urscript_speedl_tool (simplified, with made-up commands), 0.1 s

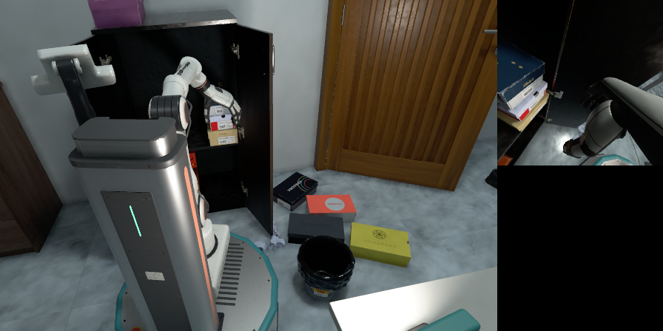R -159 606 1298, -12 98 15, 97 8 23, 100, tips 21 6 177, 30 127 178, 6 127 178, -18 128 173, -38 127 154. Base. Camera 1315, -3 56 83, 100 5 0

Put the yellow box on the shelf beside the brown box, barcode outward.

speedl(in_tool([-0.176, -0.050, 0.116, 0.30, -0.30, -0.51]), a=5)
rq_move(14)
set_thumb([0.000, -0.052, -0.004])
set_index([0.000, 0.055, -0.004])
set_middle([0.000, 0.055, 0.001])
set_ring([0.000, 0.055, 0.001])
set_little([-0.003, 0.048, -0.022])
set_base([0.000, 0.000, 0.00])
